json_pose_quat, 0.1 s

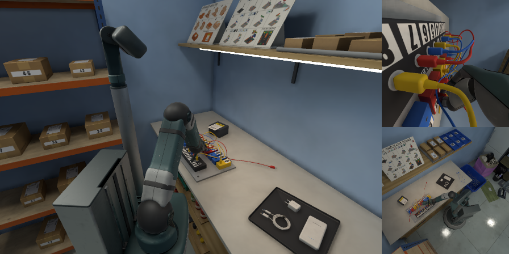R 230 637 65, 60 44 -67, -45 88 17, 1, tips 14 34 124, 16 56 125, 7 44 63. Base. Camera 219 -406 742, -8 89 -45, 100 7 -3
{"arm": {"position": [0.230, 0.637, 0.065], "rotation": [0.370, -0.182, 0.895, 0.170], "gripper": 0.001, "thumb": [0.014, 0.034, 0.124], "index": [0.016, 0.056, 0.125], "middle": [0.007, 0.044, 0.063]}, "base": [0.000, 0.000, 0.000]}

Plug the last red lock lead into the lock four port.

{"arm": {"rotation": [0.387, -0.189, 0.884, 0.179], "gripper": 0.000, "thumb": [0.017, 0.050, 0.119], "index": [0.019, 0.041, 0.119], "middle": [0.007, 0.045, 0.063]}}
